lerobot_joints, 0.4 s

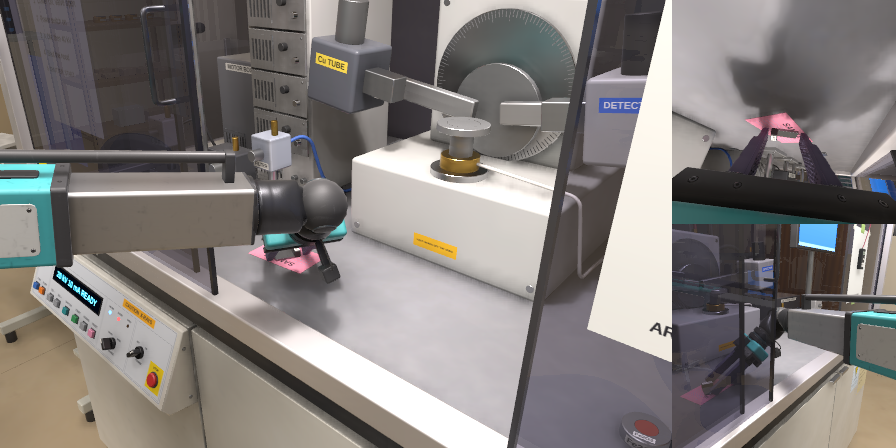R joints 28 83 190 50 -84 -94, 774 -155 19, 39 66 -64, -86 50 0, 57. Torso joints 610. Camera 158 -796 486, 69 59 -42, 65 -76 0
{"j1.pos": 28.2, "j2.pos": 82.8, "j3.pos": 189.7, "j4.pos": 50.5, "j5.pos": -83.9, "j6.pos": -94.3, "grip.pos": 44, "t1.pos": 609.7}

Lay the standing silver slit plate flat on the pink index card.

{"j1.pos": 28.4, "j2.pos": 85.5, "j3.pos": 185.8, "j4.pos": 50.2, "j5.pos": -85.7, "j6.pos": -92.4, "grip.pos": 59, "t1.pos": 609.7}
